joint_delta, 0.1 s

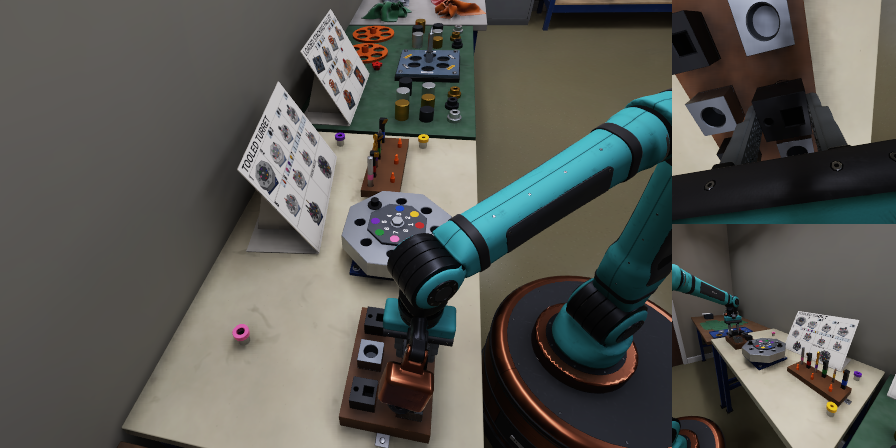R joints -35 -1 107 0 73 -53, 537 331 895, 0 0 -100, -100 3 0, 44. Camera 557 710 1573, 19 -70 -69, -98 -19 -7

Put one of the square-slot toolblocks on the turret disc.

R525472475498554476489
